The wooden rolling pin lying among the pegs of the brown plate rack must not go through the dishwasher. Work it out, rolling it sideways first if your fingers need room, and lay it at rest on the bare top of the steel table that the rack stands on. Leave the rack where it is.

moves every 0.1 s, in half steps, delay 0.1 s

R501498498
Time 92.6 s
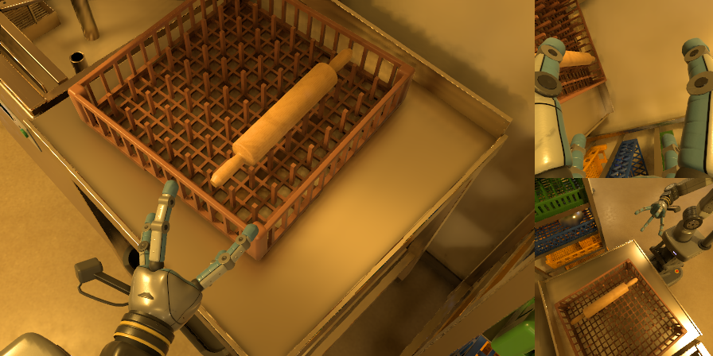C560 R479649318533507594588461472126t500427623i572500623m500572623r428500623e400615256

R501502514497494505500
R499510537491486511500
R499518560483476518500
R498522578474468524500
R497524587466466526500
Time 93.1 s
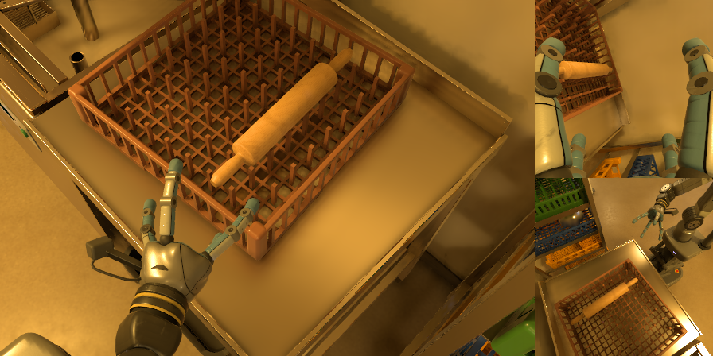C560 R478653330514523596595471493126t500427623i572500623m500572623r428500623e411613256

R496524589459468527500
R495522588456472523500
R493522582455478517500
R493522579453484512500
R490522580455488506500
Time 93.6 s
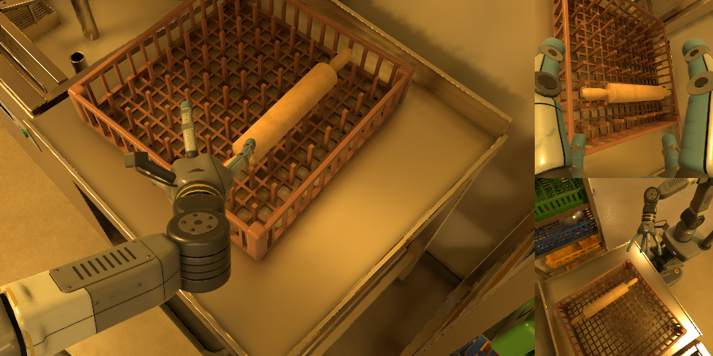C560 R476662353485561577597494524126t500427623i572500623m500572623r428500623e431614269

R488524583455494497500
R486526587453498489500
R486528591458504480500
R486530594466510471500
R484532593475514464500
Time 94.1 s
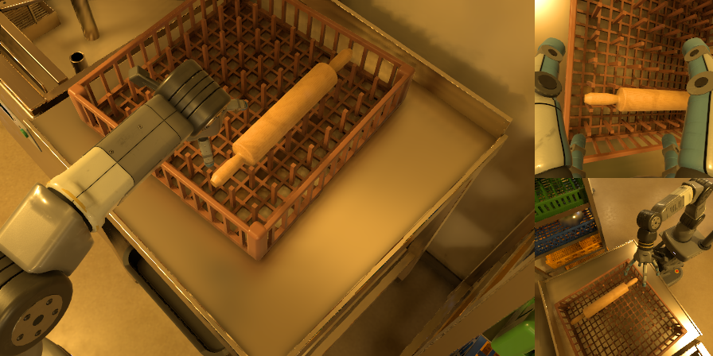C560 R473671378496589545596491526126t500427623i572500623m500572623r428500623e439626294

R484536593486516461500
R487538592498516460500
R489540589507514460500
R494542580514512464500
R502544571520508470500
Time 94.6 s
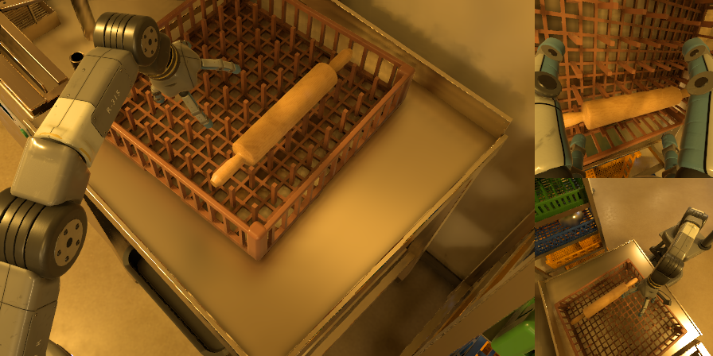C560 R471683403535585540590457513126t500427623i572500623m500572623r428500623e433644315

R510538554518504478500
R514532536514504485500
R510520518510502492500
R505506503
hold
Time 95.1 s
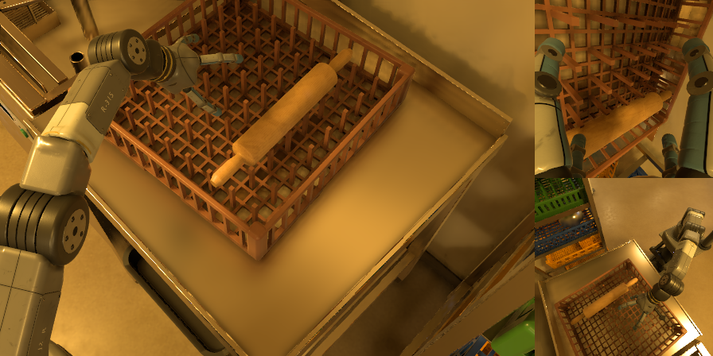C560 R473690413546575547584446505126t500427623i572500623m500572623r428500623e431650319

hold
hold
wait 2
R501494494
hold
hold
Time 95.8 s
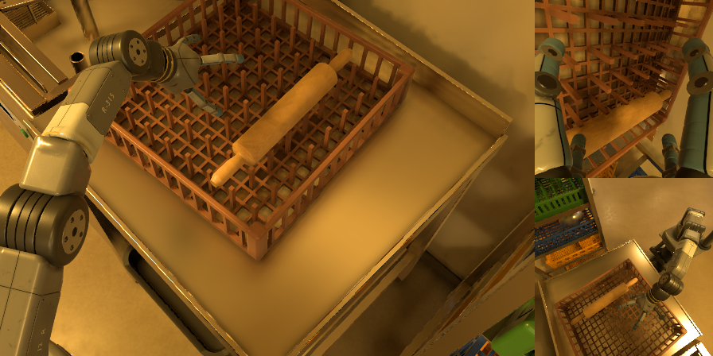C560 R474690412546575548584446505126t500427623i572500623m500572623r428500623e432649318

hold
R506510494
R512522491
R517530487
R521534484
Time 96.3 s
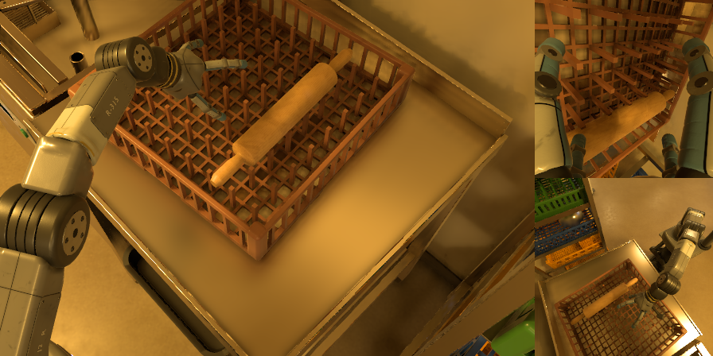C560 R476695411546575548584446505126t500427623i572500623m500572623r428500623e433648318

R523532481
R523526481
R520516482
R520510482
R517502482
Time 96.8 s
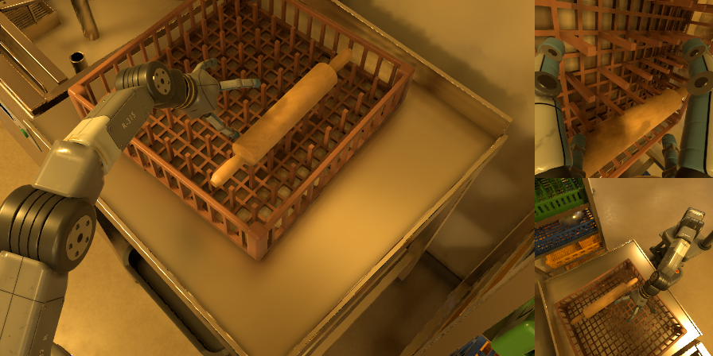C560 R482702407546575548584446505126t500427623i572500623m500572623r428500623e435646315

R513496487
R495492501
R476486516
R474468520
R481454512
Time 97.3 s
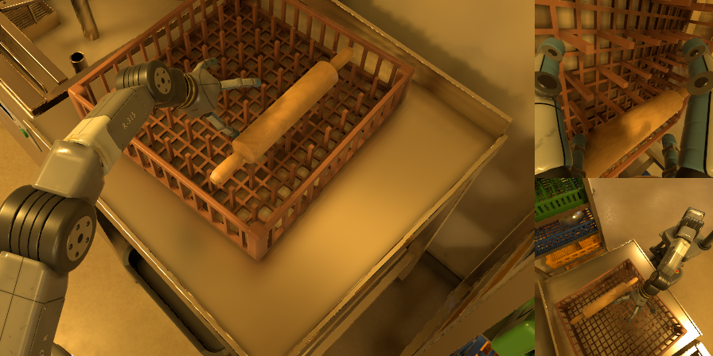C560 R480698409546575548584446505126t500427623i572500623m500572623r428500623e434647316

R491466504
hold
R499496497
hold
R502494497t500505500i495500500m500495500r505500500
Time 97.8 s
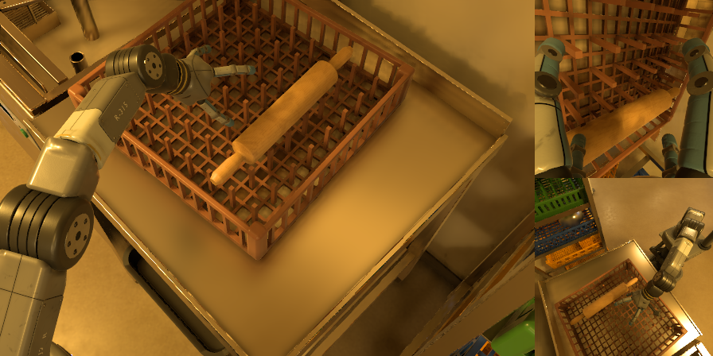C560 R479694410546575548584446505126t500427623i572500623m500572623r428500623e434647317

R511484493502502501500t500510500
R523474485501504503500t500504500i496500500m500496500r504500500
R535468476501504505500t500503500i496500500m500496500r504500500
R543468470500504507500t500501500i496500500m500496500r504500500
R553476462501506510500t500502500i496500500m500496500
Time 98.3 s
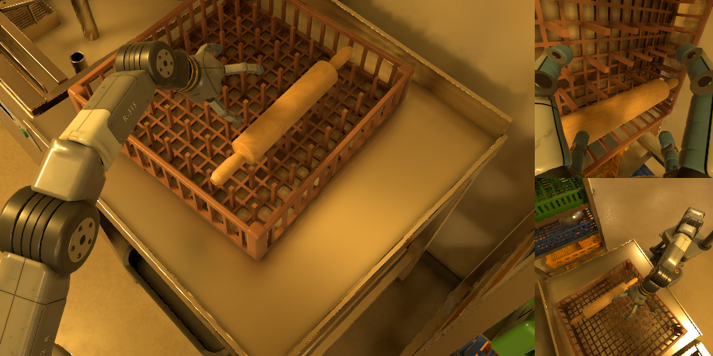C560 R486688405544577547586449503116t500435624i565500624m500565624r436500624e437646314

R558488457502506513500i497500501m500497501r503500501
R561508459500506512500t500511502i483500502m500483502r518500502
R559528467499506509500t500503501i494500501m500494501r506500501
R551548481500504507500t500511501i483500500m500483500r516500500
R539560493t500495498i509500498m500509498r491500498
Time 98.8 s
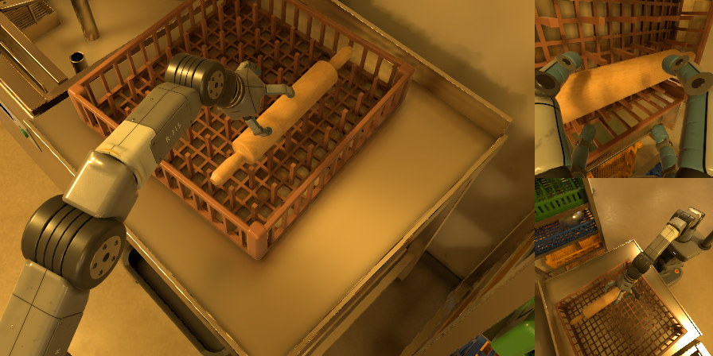C560 R501694397539581545591458498095t500443625i552500625m500552625r448500625e446647311

R528560503500502500500
R521556508
R515548509
R512538507
R507528504
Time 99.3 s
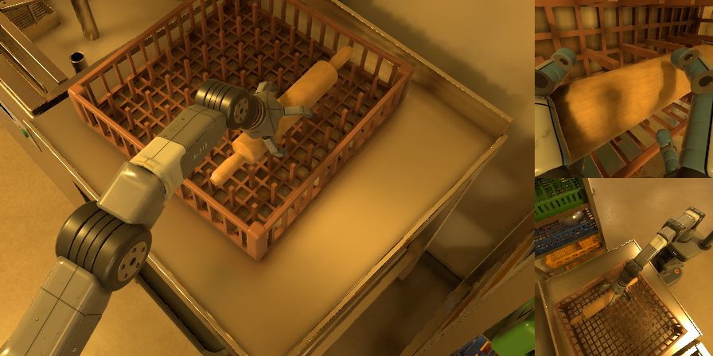C560 R507709399539581544591458497111t500438623i562500623m500562623r438500623e450658315

R503520502
R502510501
hold
hold
R502500497
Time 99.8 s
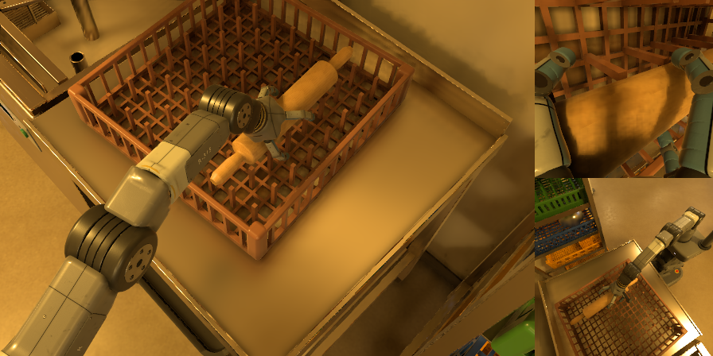C560 R507712400539581544591458497112t500437623i562500623m500562623r438500623e451661316

Rt500507501i496500500m500496500r504500500
R498500499
R497500501t500505500i495500500m500495500r504500500
Ri495500500m500495500r504500500
Ri495500500m500495500r504500500
Rt500501500i495500500m500495500r505500500
Rt500503500i495500500m500495500r505500500
Rt500503500i495500500m500495500r505500500
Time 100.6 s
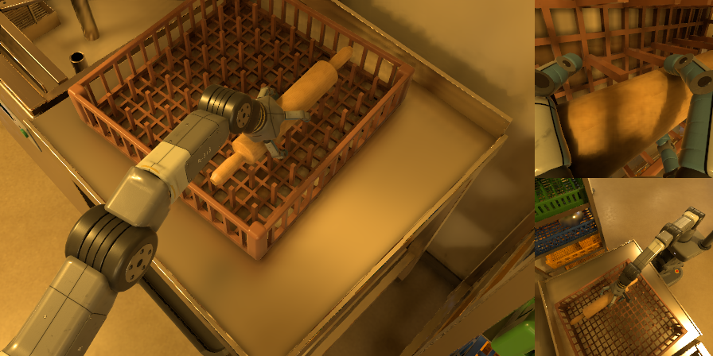C560 R507712400539581544591458497093t500445623i552500623m500552623r447500623e451662316

Rt500504500i495500500m500495500r505500500
Rt500504500i495500500m500495500r505500500
Rt500504500i501500500m500495500r505500500
Rt500504500i501500500m500495500r505500500
Rt500504500m500495500r505500500
Rm500495500r505500500
Rt500504500m500495500r505500500
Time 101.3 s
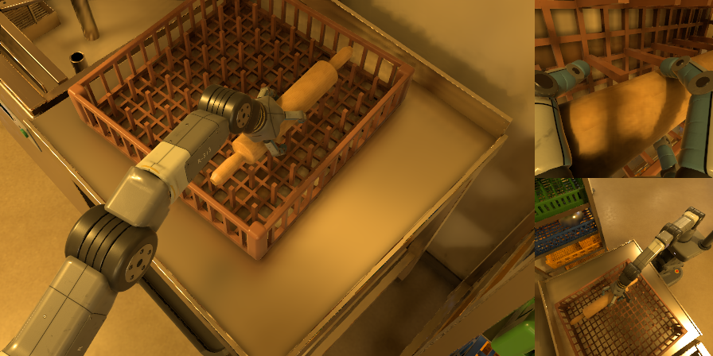C560 R507712400539581544591458497078t500452623i551500623m500544623r457500623e451662316

Rt500505500m500501500r505500500
R501496498t500505500m500501500r505500500
R501484498t500505500r505500500
R499472497t500505500r505500500
R497458494t500505500r505500500
R494448490t500499500r505500500
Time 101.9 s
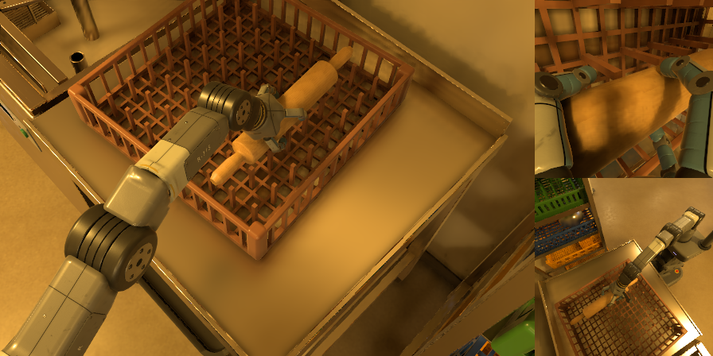C560 R507709400539581544591458497072t500459623i551500623m500545623r464500623e450660316

R491440483t500504500i493500500m500493499r509500498
R487444478t500513497i479500498m500480496r522500493
R487452478t500522494i468500494m500469491r532500487
R488462481t500523493i471500493m500473491r535500485
R494478487t500523493i482500495m500483494r534500484
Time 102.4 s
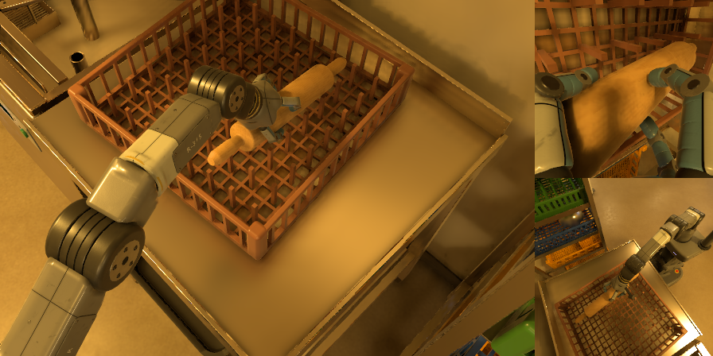C560 R505696397539581544591458497056t500460623i534500622m500530621r464500624e448649312

Ri484500495
Rr533500485
R499492497
R500490496
R506478490504500498500
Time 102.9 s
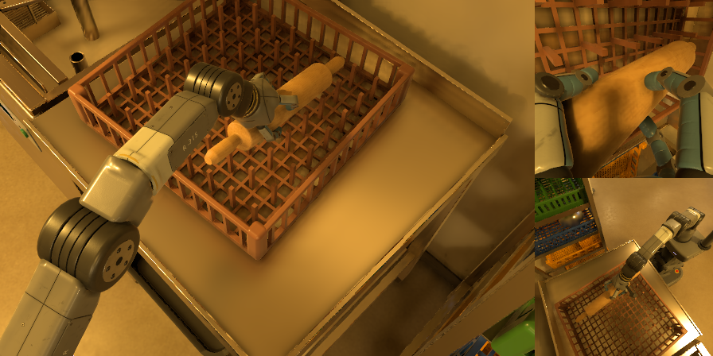C560 R504695396539581544591458497056t500460623i534500622m500530621r464500624e448648311

R517464482506500497500i484499495m499483494
R532460470510500494500i484499495m498483494r533499485
R544464461512500491500i484499495m498483494r533499485
R555470451513500489500i484499496m498483495r533499485
R563474444516502489500i484499496m498483495r533499485
